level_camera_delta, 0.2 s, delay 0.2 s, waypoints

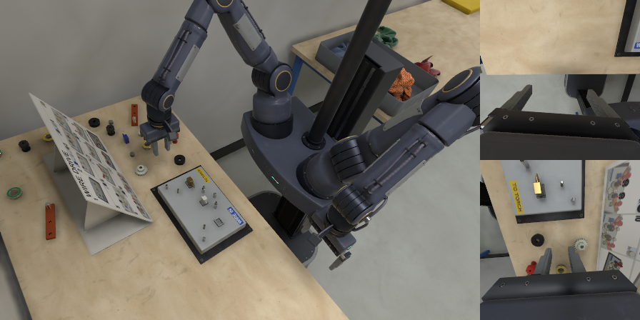R -137 827 699, 0 100 0, -79 0 -61, 32. L 336 796 378, 0 100 0, -53 0 85, 110. Base. Camera 1791, 11 77 63, 99 -15 0

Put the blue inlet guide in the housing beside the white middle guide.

R410500570500502500500 L500500500500500500500 B500500500
